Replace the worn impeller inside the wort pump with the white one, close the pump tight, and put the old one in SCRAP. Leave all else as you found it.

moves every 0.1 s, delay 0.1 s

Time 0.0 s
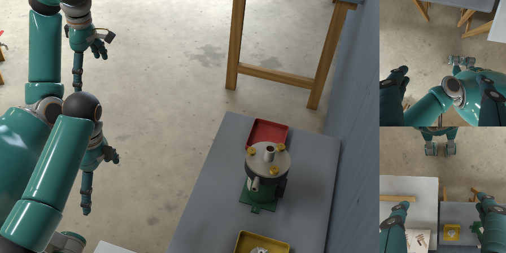C547 R447706399499600500524500597126t500425646i512574647m488574647e426668330 L434683472500600500476500403126t500575645i512426647m488426647e398663525

hold
R500498500e504503501 L500498500
R499492500e510507502 L499492500e494491498
R499484501e513505504 L499485500e494484498
R499478500e512500506 L499478500500500499500e497480499
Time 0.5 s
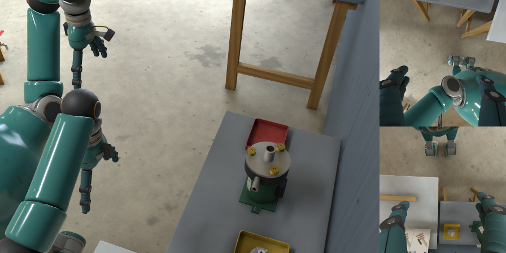C547 R447703399499600500524500597126t500425646i512574647m488574647e428669330 L433680472500600500476500403126t500575645i512426647m488426647e397661524

R499474500500500499500e509495507 L499474501e499478498
R500476500e506491506 L499476501e499478499
R500478500e504488506 L500478500e499479500
R500480500e502487505 L500479500e500479500
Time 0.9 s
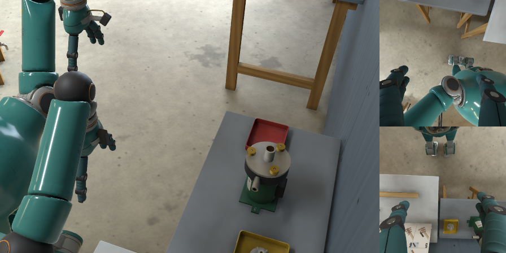C547 R446692399501600500524499597126t500425646i512574647m488574647e432667332 L433670472501600500476500403126t500575645i512426647m488426647e395652524

R500481500e502487504 L500480500e501480501
R500480500e501486504 L500481500e501480502
R500479500e499483504 L500479500e502479502
R500480501e497481503 L500480500e503480502
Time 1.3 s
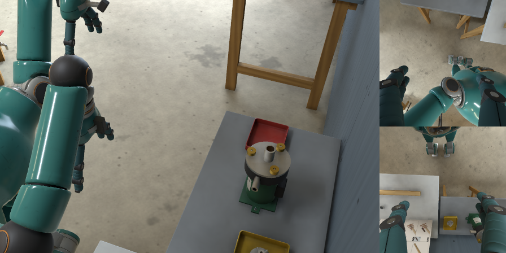C547 R446683399501600500524499597126t500425646i512574647m488574647e433661334 L433660472501600500476500403126t500575645i512426647m488426647e396643524

R500483500e497482501 L501483499e504481503
R501489499500500501500e497484499 L502488499e504482505
R502497499 L503496499500500501500e504490504
hold
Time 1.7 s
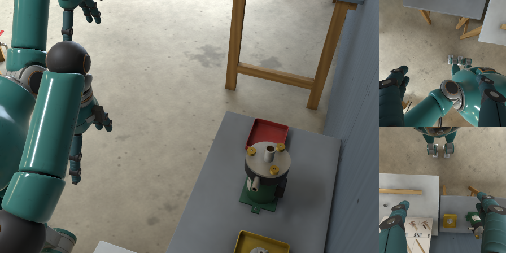C547 R446677399500600500524500597126t500425646i512574647m488574647e431654334 L433654472501600500476500403126t500575645i512426647m488426647e397634525

R501502500
R500498500500500500500
hold
hold
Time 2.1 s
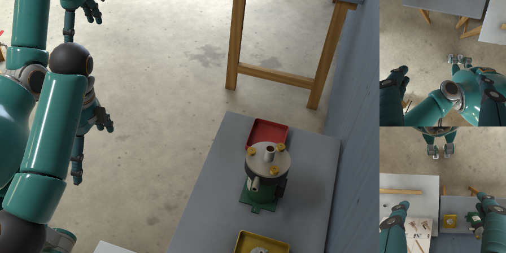C547 R447677398499600500524500597126t500425646i512574647m488574647e431654334 L434654472500600500476500403126t500575645i512426647m488426647e398633525

B501501500
B503504499
B505508499
B507511499
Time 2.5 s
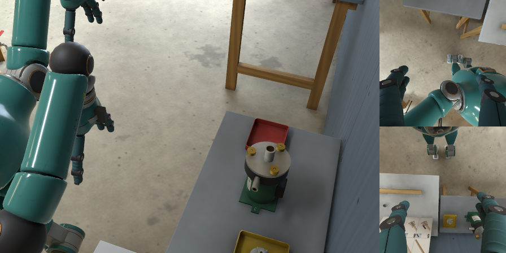C547 R448677399499600501524500597126t500425646i512574647m488574647e432653335 L435654472500600500476500403126t500575645i512426647m488426647e399633526

B509514498
B511517498
R500500500 B513521497
B515524497
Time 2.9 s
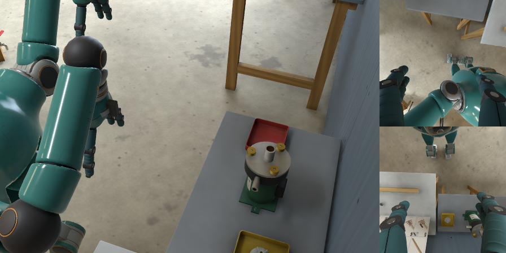C547 R453677404499600501525500597126t500425646i512574647m488574647e437653339 L441654477500600500475500403126t500575645i512426647m488426647e404633530

B516526497
B518527497
B520530496
B521532495
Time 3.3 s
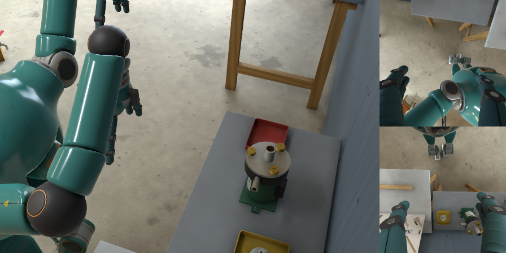C547 R463677412499600501526500597126t500425646i512574647m488574647e445653347 L451654486500600500474500403126t500575645i512426647m488426647e415633539

B521533495
B522535496
B524537496
B525538495
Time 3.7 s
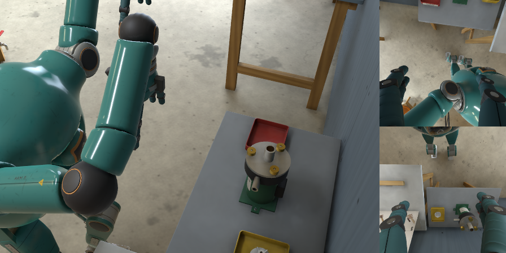C547 R476677423499600501527500596126t500425646i512574647m488574647e457653358 L465654497500600500473500404126t500575645i512426647m488426647e429633550

B525538495
B525539495
B525539495
B525539495
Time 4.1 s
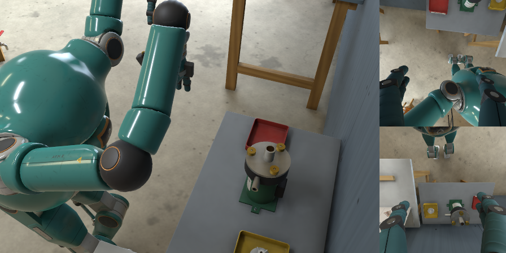C547 R491677435499600501529500596126t500425646i512574647m488574647e471653370 L481654509500600500472500404126t500575645i512426647m488426647e446633562

B525539495
B524538495
B523536495
B523535495
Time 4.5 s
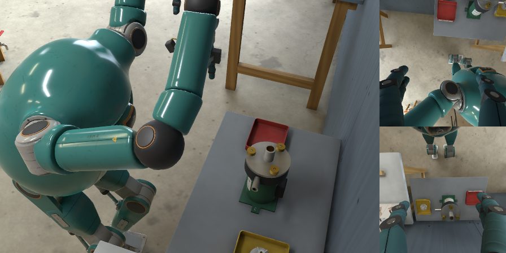C547 R506677447499600500530500595126t500425646i512574647m488574647e485653382 L498654521500600500470500405126t500575645i512426647m488426647e463633575

B522534495
B521532496
B520530496
B518528496
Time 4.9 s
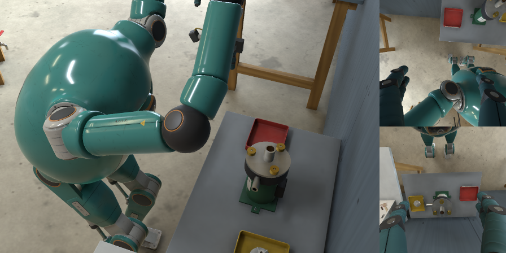C547 R519677456499600500531500595126t500425646i512574647m488574647e497653392 L512654530500600500469500405126t500575645i512426647m488426647e478633585

B516526497
B514522497
B513520497
B511517498
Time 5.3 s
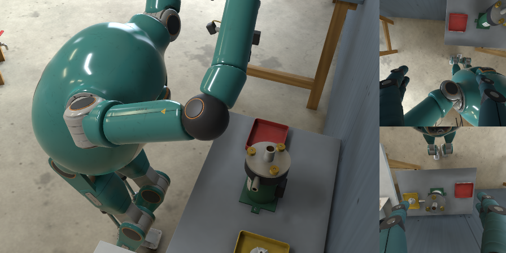C547 R529677464499600500532500595126t500425646i512574647m488574647e507653400 L522654538500600500468500405126t500575645i512426647m488426647e490633593

B509514499
B507511499
B505507499
B503504499
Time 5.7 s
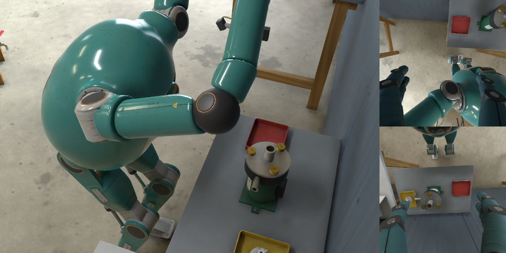C547 R534677467499600500533500594126t500425646i512574647m488574647e513653404 L528654541500600500467500405126t500575645i512426647m488426647e496633598

hold
hold
hold
hold
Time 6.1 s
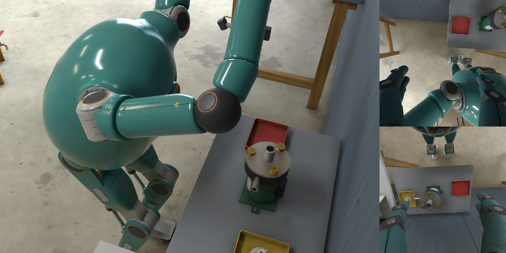C547 R535677467499600500533500594126t500425646i512574647m488574647e513653405 L528654542500600500467500405126t500575645i512426647m488426647e497633598

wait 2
L501500501
L503501504498499500500
L506502507497498500500e501507507
L509503509496497500500e501508509
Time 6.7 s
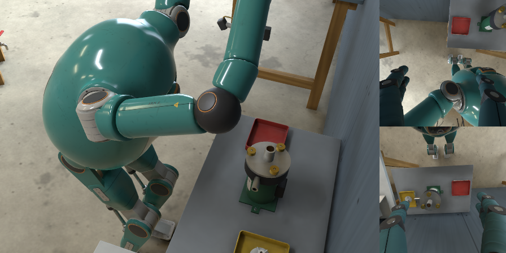C547 R535677467499600501533500594126t500425646i512574647m488574647e513653405 L529654542500600499468499405126t500575645i512426647m488426647e498634599

L512504511495497500500e503511512
L515506513493496500500e505515514
L518509514493496500500e507518515
L519511514492496501500e509520515
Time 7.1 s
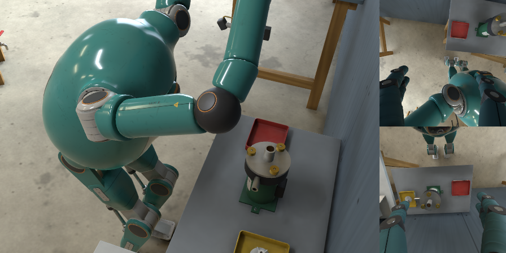C547 R535677467499600501533500594126t500425646i512574647m488574647e513653405 L534656547500600491473491404126t500575645i512426647m488426647e499639604

L521514513492496501500e512522515
L524517511492497502500e515524514
L525519508492498502500e519525512
L526522504493499503500e522526509
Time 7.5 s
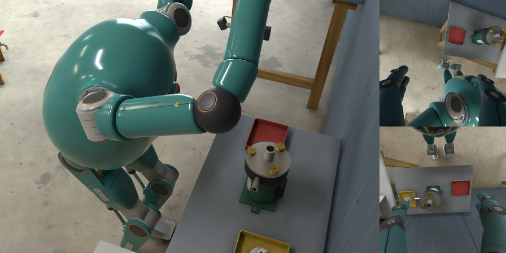C547 R535677468499600501533500594126t500425646i512574647m488574647e513653405 L543662552499598478478479405126t500575645i512426647m488426647e504649611

L527524498494500503500e525525505
L528526493495501503500e527523501
L526527487496502503500e530522498
L525527481498503503500e532521493
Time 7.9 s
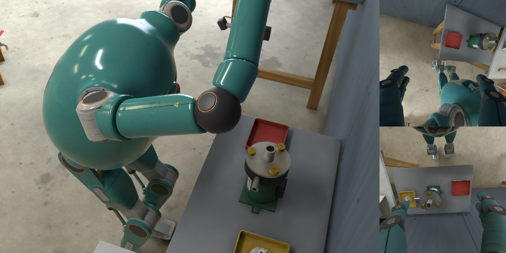C547 R535677467499600501533500594126t500425646i512574647m488574647e513653405 L555673552494595469480468407126t500575645i512426647m488426647e515660613

L523526475500505502500e534517488
L521526471501506501500e533513484
L517524468502507500500e531508481
L514522466504507499500e530504478
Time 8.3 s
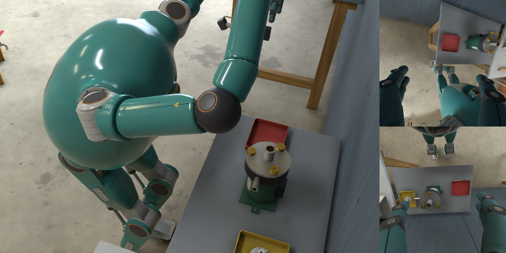C547 R535677467499600500533500594126t500425646i512574647m488574647e513653405 L565684541488594468475466409126t500575645i512426647m488426647e530668608

L512519465505507498500e528499475
L509518466506507498500e525496474
L507515468507507497500e522494474
L505513470507507495500e518490474
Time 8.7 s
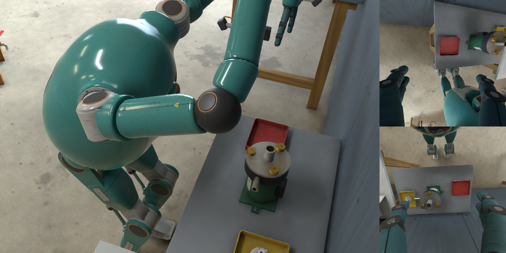C547 R535677467499600500533500594126t500425646i512574647m488574647e513654405 L571693527487596477464474410126t500575645i512426647m488426647e542668598

L504511473507507495500e514488476
L503509476507506495500e512488476
L502507480507505495500e510489478
L502507484506504495500e506488482
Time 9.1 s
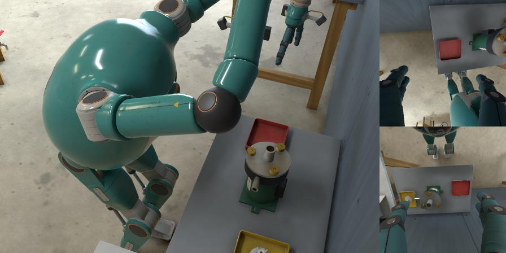C547 R535677467499600500533500594126t500425646i512574647m488574647e513653405 L573698515492599489454486412126t500575645i512426647m488426647e550663587

L502504487505504495500e504489485
L501503490504503496500e504493487
L500503493503502497500e502494491
L501502496502501498500e500494495
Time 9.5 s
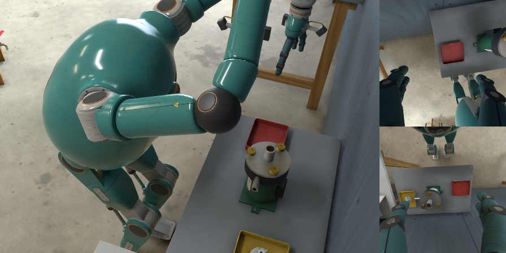C547 R535677467499600500533500594126t500425646i512574647m488574647e513653405 L574700509498600498448497415126t500575645i512426647m488426647e552659579

L500500498501501499500
hold
L500500500
hold
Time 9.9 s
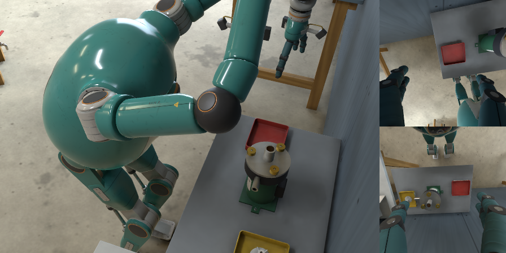C547 R535677467499600501533500594126t500425646i512574647m488574647e513653405 L574701508500600500447500415126t500575645i512426647m488426647e552657578

hold
R502505496t500508500i500492500m500492500e496498494 L503498499500493500500t500492500i500509500m500509500
R504511491t500512500i500488500m500488500e492496488 L507496497500486500500t500488500i500512500m500512500
R507519484t500511500i500489500m500489500e489498481 L511494495500477500500t500489500i500511500m500511500
R510526479t500509499i500490499m500490499e487499478 L515491493500468500500t500491500i500511500m500511500
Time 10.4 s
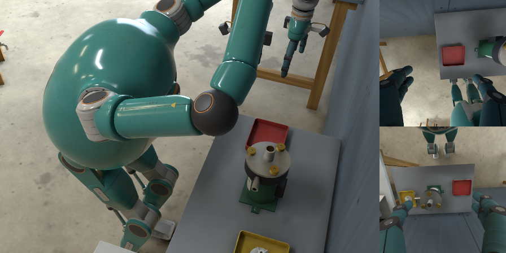C547 R536681465499600500533500594112t500434646i512564647m488564647e512653402 L576699507500600500460500409112t500566646i512436647m488436647e553657577

R512532475t500507500i500489500m500489500e484499475 L518489492500462500500t500493500i500511500m500511500
R513534473t500506500i500489500m500489500e485502476 L519489491500460500500t500494500i500511500m500511500
R513535472500500499500t500506500i500488500m500488500e490510478 L519489491500459500500t500494500i500511500m500511500
R513536472t500507500i500489500m500489500e494518479 L519489491500459500500t500494500i500511500m500511500
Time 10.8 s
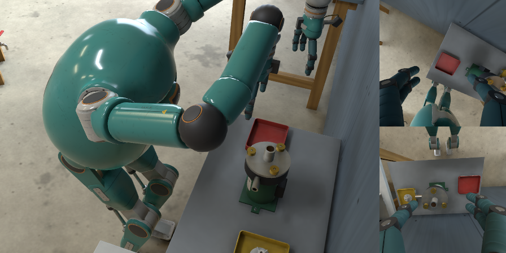C547 R541695454499600501533500594091t500443646i512551647m488551647e506653392 L584695504500600500515500401091t500557646i512449647m488449647e554654571

R511532474t500507500i500489500m500489500e497520483 L519488491500459500500t500493500i500511500m500511500
R510528478t500508500i500488500m500488500e497519485 L519489491501458500500t500492500i500511500m500511500
R508521484t500509500i500488500m500488500e497512490 L520488491500458500500t500491500i500512500m500512500
R505514489t500509500i500488500m500488500 L520488492500458499500t500491500i500511500m500511500
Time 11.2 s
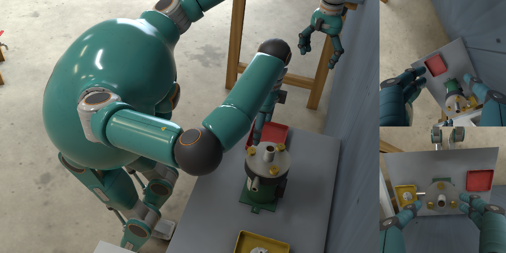C547 R546708444500600501533499594069t500452646i512538647m488538647e504661384 L592690500499600500570501429070t500549646i512462647m488462647e555651563

R502506495t500509500i500488500m500488500 L519489492500459499500t500491500i500505500m500505500
R501501499t500510500i500494500m500494500 L519489491500460500500t500491500i500504500m500504500
Rt500512500i500495500m500495500 L518490492500462500500t500489500
Rt500512500i500497500m500497500 L516491493500466500500t500492498i500509498m500509498
